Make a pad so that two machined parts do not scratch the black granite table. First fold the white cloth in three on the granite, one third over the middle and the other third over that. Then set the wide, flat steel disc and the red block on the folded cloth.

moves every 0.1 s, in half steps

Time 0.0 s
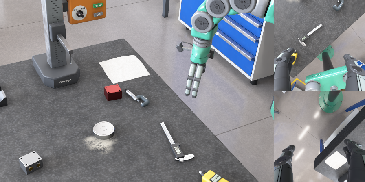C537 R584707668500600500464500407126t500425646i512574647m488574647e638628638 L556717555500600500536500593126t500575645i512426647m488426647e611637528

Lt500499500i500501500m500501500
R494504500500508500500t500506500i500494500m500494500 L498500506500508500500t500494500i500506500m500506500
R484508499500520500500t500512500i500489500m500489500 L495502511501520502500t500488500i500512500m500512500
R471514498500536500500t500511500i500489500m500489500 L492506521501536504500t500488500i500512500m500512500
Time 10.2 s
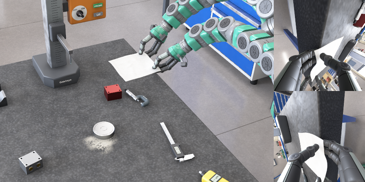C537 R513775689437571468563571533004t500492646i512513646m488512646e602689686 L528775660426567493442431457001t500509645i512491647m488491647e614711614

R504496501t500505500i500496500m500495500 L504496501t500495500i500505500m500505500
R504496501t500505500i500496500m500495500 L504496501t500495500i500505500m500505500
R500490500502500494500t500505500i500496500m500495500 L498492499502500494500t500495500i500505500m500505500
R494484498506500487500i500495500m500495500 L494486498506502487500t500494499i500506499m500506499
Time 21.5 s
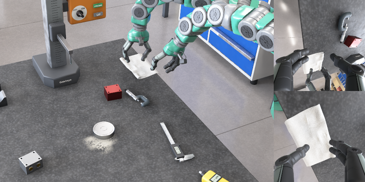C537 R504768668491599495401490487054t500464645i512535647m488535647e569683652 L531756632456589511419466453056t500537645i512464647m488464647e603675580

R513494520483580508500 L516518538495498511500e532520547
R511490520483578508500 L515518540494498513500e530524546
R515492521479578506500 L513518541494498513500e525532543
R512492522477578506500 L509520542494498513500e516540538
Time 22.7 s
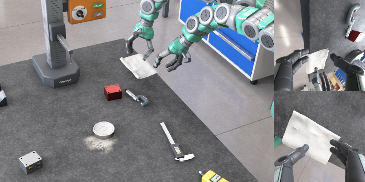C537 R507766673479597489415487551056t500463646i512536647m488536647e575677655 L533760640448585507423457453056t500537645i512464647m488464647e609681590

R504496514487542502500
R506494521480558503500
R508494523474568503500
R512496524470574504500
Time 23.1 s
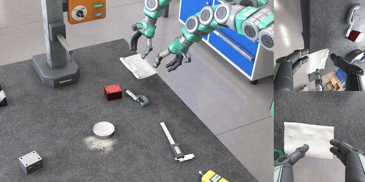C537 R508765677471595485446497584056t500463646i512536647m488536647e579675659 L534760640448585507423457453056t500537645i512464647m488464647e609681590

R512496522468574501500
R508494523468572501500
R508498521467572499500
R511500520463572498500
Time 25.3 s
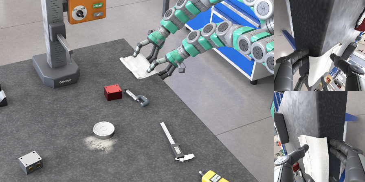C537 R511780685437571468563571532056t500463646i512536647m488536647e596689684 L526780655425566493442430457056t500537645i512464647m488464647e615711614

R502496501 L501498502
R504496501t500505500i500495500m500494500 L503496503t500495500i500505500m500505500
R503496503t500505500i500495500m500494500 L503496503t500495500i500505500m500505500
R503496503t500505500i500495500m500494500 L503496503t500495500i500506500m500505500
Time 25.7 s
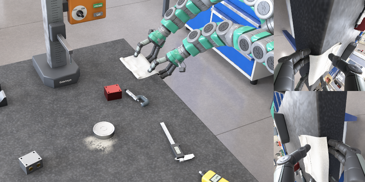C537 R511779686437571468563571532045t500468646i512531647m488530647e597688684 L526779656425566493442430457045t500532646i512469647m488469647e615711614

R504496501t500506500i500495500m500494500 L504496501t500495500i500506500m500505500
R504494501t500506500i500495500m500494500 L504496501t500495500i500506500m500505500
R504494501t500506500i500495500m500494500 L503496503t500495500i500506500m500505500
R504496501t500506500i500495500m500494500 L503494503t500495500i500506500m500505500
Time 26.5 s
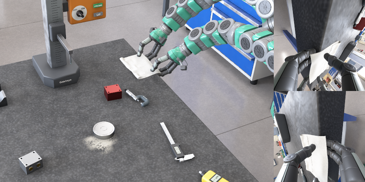C537 R513777686437571468563571532018t500483646i512519647m488516647e598687684 L528777657425566493442430457021t500520646i512483647m488481647e616710614

R504496501t500506500i500495500m500494500 L503494503t500495500i500506500m500505500
R503496503t500506500i500495500m500494500 L503496503t500495500i500506500m500505500
R503496503t500506500i500495500m500494500 L504496501t500495500i500506499m500505500
R504496501t500506500i500495500m500493499 L504496501t500495500i500500499m500505500
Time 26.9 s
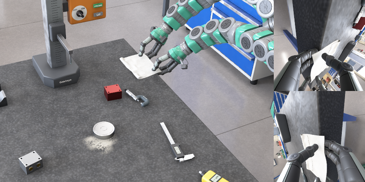C537 R513776687437571468563571532007t500489646i512514647m488511647e599686684 L528776657425566493442430457011t500515646i512488647m488486647e617709615

R504496501t500506500i500495500m500493499 L503494503t500495500i500499499m500505500
R503496503t500506500i500494500m500498499 L503494503t500495500i500498500m500505500
R503498503t500506500i500494500 L503496503t500495500m500505500
R504498501i500494500 L503496503t500495500m500505500
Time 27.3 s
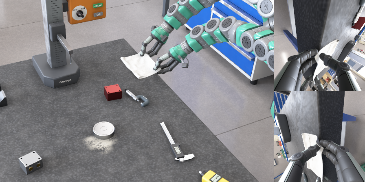C537 R514775687437571468563571532000t500495647i512508647m488508647e600685685 L529775658425566493442430457001t500508646i512488647m488492647e617709615

R504496501i500494499 L503496503t500495500m500506500
R502492501501500496500t500503499i500492499 L502494501501500496500t500495500m500506500
R498488499505500491500t500511495i500491496m500492497 L498488499505502491500t500497499m500504499
R491482495509498484500t500519489i500485492m500485493 L491482495506504485500t500490495i500508498m500509496
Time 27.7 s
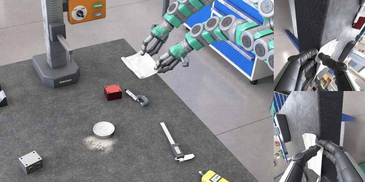C537 R515773687439573469565568533000t500496647i512506648m488508647e599683683 L530774658428569494440433456000t500505647i512488647m488494648e617707614

R487476494512500479500t500526483i500480488m500479490 L485476494511504478500t500482490i500515495m500516492
R481474492514500473500m500480490 L482474491512504472500t500476485i500519491m500521488
R478478489515500471500 L479476488515504471500i500516492
R472484488515500469500t500524485 L477482487515506471500m500520489
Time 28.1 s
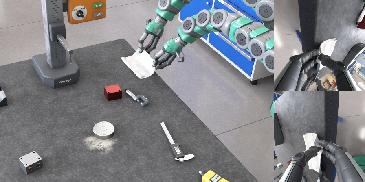C537 R511769686454586477576551540000t500497646i512506647m488508647e589677672 L526769656442581502428449453000t500503645i512493645m488495647e608701608

R470486487515500469500 L475484486515506469500
R468490487515500471500 L472490483517506472500
R467494484515500471500 L470496483522508475500
R466500482515500471500 L470500481523508478500
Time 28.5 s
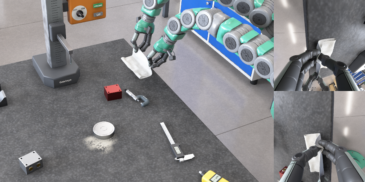C537 R506767683473595486584531544000t500497646i512506647m488508647e576681664 L522767654457589514418468452000t500503645i512493645m488495647e595700599

R467502484515500471500 L470504481523506480500
R470508487513500477500e437558488 L472510481522506483500
R474512490511502484500e447548482 L474516482517506486500
R478516491510502488500e457544483 L477518485513504491500
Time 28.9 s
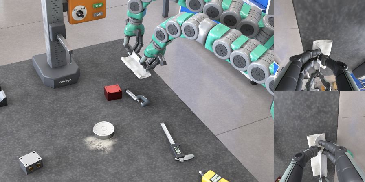C537 R499768680493600497589508546000t500497646i512506647m488508647e564692661 L515768651472591532412489453000t500503645i512493645m488495647e584701589

R480520490509500492500 L481520488510502493500
R486518492506500495500 L486518490506502495500
R493506496i500481490
L499506498
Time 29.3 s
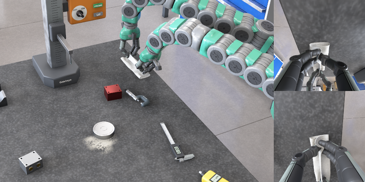C537 R496771678496600501589503546000t500497646i512506647m488508647e559698659 L513771649475590536411494454000t500503645i512493645m488495647e580704586

hold
hold
R499502502
R498502499t500517489i500487493m500486493 L498502499502500501500t500484490i500510495m500514492
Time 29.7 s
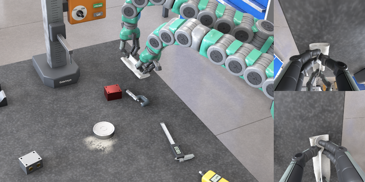C537 R496771678497600501589502546000t500497646i512506647m488508647e559698659 L512771649475590536411494454000t500503645i512493645m488495647e580704586

R497504497t500493498i500508499m500507499e496496493 L494502498t500505498i500494500m500495498
R491502495t500471500i500530500m500528500e493492488 L489502495502500501500t500522501i500476501m500475500
R488500492501500502500t500465501i500537500m500535500 L485502494501500502500t500529502i500476502
R484500489503498505500t500470501i500532500m500530500 L484500491t500527502i500475501m500476501
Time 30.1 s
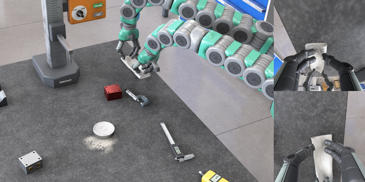C537 R495771677496600501589503546035t500476646i512527647m488527647e557698657 L510772648475589538411494454025t500519646i512477647m488479647e579705585

R484500491503500505500t500480499i500517499m500516499 L484500491501500502500t500518500i500487500m500485500
R482496491501500504500 L484496491503500503500
R483492493501500504500i500502500m500502500 L485490494503500505500
R485482494502500507500 L486478492503500505500
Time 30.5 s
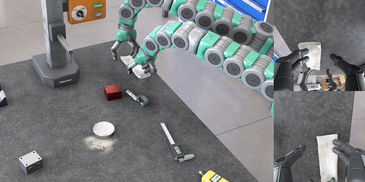C537 R491771675493600503589505546070t500456645i512543646m488543646e556698655 L507770646472588539412493454055t500537646i512464647m488465647e578705583

R488472490 L489466486503500505500e506480487
R505460483 L507462469499498504500e522456481
R523454478499500496500 L528466454495498503500e536428471
R536456475496500493500 L540466447493498502500
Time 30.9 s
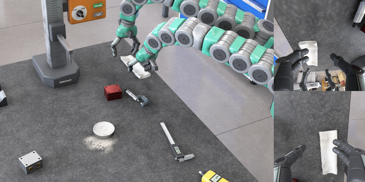C537 R492763672492600503589506546071t500456645i512543647m488543646e558692652 L508763640469587539412490453056t500537646i512464647m488464647e582695578

R541464472495500490500 L546472443489498501500
R542474477497500489500 L550472437487496502500
R532480482496500491500 L554470428487496502500
R520486489498500493500 L557468425487498502500
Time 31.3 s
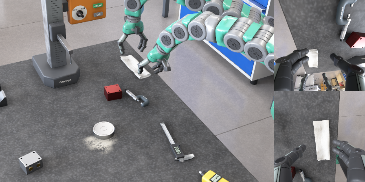C537 R501757667498600500589501546071t500456645i512543647m488543646e562683649 L519757627466589531414484452056t500537646i512464647m488464647e589677567

L558470421485496500500
R501500498 L558470423485496500500
L557468425485496500500
L552468430487496500500
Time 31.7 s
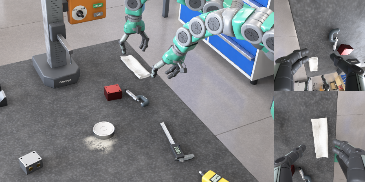C537 R502756666500600500589500546071t500456645i512543647m488543646e562683649 L532750610464591522415478452056t500537646i512464647m488464647e600662555

L543476440490496499500
L532482455490498499500
L518490474
L508496488
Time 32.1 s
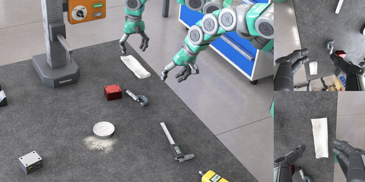C537 R502756666500600500589500546071t500456645i512543647m488543646e562683649 L539746600463592516416474452056t500537646i512464647m488464647e606655549

hold
hold
hold
R500498477500498500500t500496500i500504500m500504500 L503496482499496498500
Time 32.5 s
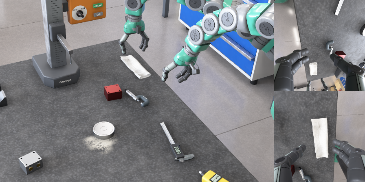C537 R502756666500600500589500546071t500456645i512543647m488543646e562683649 L540746599464592516416475452056t500537646i512464647m488464647e606655549

R500494450502494501500t500490500i500510500m500510500 L508492459497492497500
R500492423504488501500t500485500i500515500m500515500 L512488431497486495500
R501492404506486502500 L514486408496482491500
R500486392507484504500 L516484396497480489500
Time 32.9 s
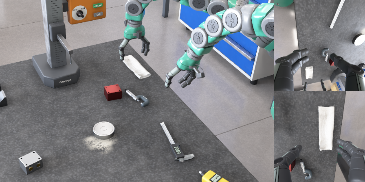C537 R501754651498600503585500552097t500443646i512556647m488556647e564676636 L542744585466593511420477445056t500537646i512464647m488464647e609651541

R501490388505484504500 L516482394497480489500
R500486387505484506500 L519482391495480488500
R500492387505484504500 L517484390496480486500
R498492387505484504500 L517484390498478487500
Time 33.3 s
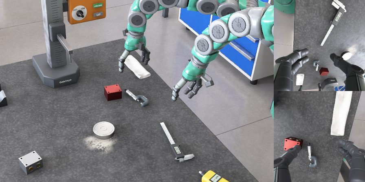C537 R502753630495600506579500561101t500440645i512558647m488558647e567670616 L546741565472596505426481436056t500537646i512464647m488464647e611646525

R491492387503484503500 L517482390498478487500
R486496390503484503500e502510430 L515482390498478487500
R482500391505484506500e498518435 L515482390498478487500
R476502391505484506500 L518482389498480487500
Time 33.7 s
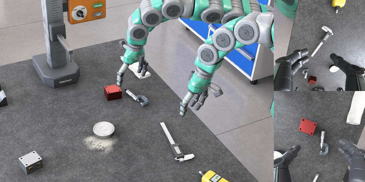C537 R499751603491599510570500571101t500440645i512559647m488558647e568671600 L551737539481598501437488423056t500537646i512464647m488464647e613642508

R469504391503484505500 L516480388500480487500
R466510394503484505500 L516482388500478487500
R461512397503484505500 L517484390500478487500
R456512400502484507500e464550446 L515484392500480487500
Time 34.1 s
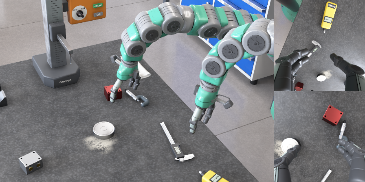C537 R491753580486598511561500579101t500440645i512559647m488558647e562681589 L555733515489599499448494415056t500537646i512464647m488464647e617641492

R457514404502486507500e465542434 L514484394500480487500
R455514404504484507500e469540422 L515484398501480490500
R455522410505484506500e469548420 L515486404501482490500
R464532431503488505500e477542431 L511490426501486490500
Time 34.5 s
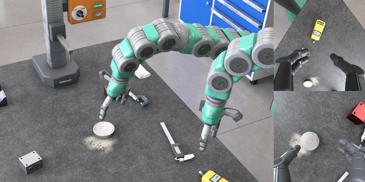C537 R482756559480597512551500586101t500440645i512559647m488558647e554691573 L559730494497600500460499408056t500537646i512464647m488464647e619641477

R473550457501494502500e483540451 L506492450500490494500
R481546480 L504494472
R489540495 L502498486499498498500
R495522503 L500500494
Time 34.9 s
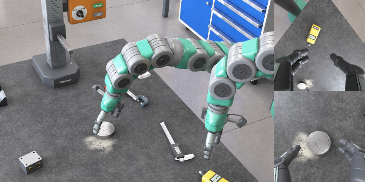C537 R478766554480597512549500587101t500440645i512559647m488558647e551699567 L560728486500600500465500406056t500537646i512464647m488464647e619641474

R498506501
hold
hold
hold
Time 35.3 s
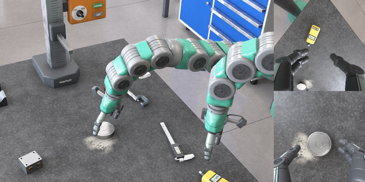C537 R477767554479597512549500587101t500440645i512559647m488558647e551699567 L560728486500600500465500406056t500537646i512464647m488464647e619641474

hold
R498512499
R496524499
R498528499
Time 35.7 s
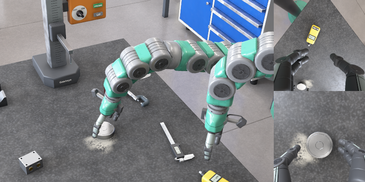C537 R477770553479597512549500587101t500440645i512559647m488558647e551700567 L560728486500600499465500406056t500537646i512464647m488464647e619641474

R499524502
R498520501
R498516499
R498510499
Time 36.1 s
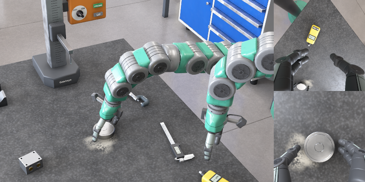C537 R477774554479597512549500587101t500440645i512559647m488559646e550702567 L560728486500600500465500406056t500537646i512464647m488464647e619641474

hold
hold
Rt500505500i500498500m500497500
Rt500507500i500495500m500494500
hold
